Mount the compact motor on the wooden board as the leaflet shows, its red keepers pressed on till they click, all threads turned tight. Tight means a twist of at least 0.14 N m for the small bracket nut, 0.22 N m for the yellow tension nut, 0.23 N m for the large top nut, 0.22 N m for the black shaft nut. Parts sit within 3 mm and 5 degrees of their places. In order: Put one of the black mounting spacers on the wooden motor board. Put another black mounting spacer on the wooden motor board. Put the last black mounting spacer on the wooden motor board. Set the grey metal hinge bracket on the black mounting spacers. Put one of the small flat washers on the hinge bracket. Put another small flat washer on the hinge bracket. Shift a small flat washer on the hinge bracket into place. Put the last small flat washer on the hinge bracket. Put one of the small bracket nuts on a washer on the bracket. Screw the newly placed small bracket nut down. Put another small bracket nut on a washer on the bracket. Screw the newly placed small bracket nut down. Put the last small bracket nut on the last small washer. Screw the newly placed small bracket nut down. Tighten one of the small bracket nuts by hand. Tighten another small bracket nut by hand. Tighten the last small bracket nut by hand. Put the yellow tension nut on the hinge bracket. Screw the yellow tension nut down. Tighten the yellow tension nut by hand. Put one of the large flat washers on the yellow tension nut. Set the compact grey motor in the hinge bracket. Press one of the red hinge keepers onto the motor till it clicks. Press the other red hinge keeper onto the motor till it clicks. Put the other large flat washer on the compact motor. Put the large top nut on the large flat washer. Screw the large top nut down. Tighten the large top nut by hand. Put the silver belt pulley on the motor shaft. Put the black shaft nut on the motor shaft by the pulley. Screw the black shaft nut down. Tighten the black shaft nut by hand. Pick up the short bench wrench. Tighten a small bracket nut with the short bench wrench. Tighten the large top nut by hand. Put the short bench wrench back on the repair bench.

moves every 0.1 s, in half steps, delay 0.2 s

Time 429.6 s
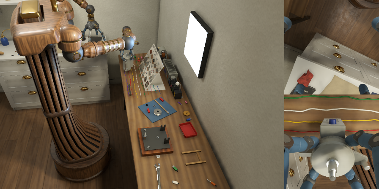C541 R472800747499600504438502422076t500453678i549500678m500549678r454500678e482708640 L390767770500600499484499401196t500610679i610500679m500390679r390500679e306632761

R505478457510534505500e539500448
R506478452512534504500e540500443
R507476449512534504500e538508439
R504478449511534507500e535506442
R504478449511534510500e532506441
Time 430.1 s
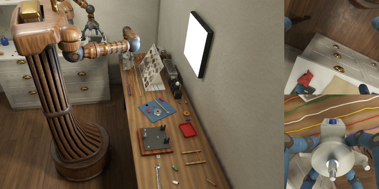C541 R474798737498599514417506445076t500453678i550500678m500549678r454500678e493709623 L390766770500600499484499401196t500610679i610500679m500390679r390500679e306632762

R505474450512532509500e529504440
R506478447512532509500e526506440
R506478447511534510500e523512437
R506480447512534512500e520516436
R504480449512532512500e518516433
